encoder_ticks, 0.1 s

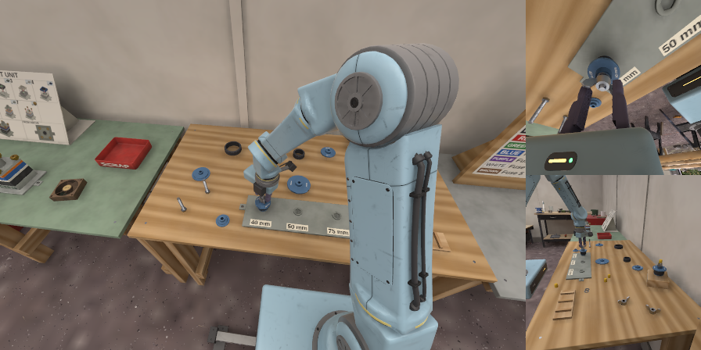R joints -20 27 16 121 -23 40 -112, 413 230 87, -1 0 -100, -56 -83 1, 32. Torso joints 508. Base. Camera 17 194 652, 65 8 -76, 12 -99 0
1819,2351,2233,3419,1788,2508,778,32,508,0,0,2048

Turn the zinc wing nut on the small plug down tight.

1787,2347,2200,3421,1816,2503,890,32,508,0,0,2048
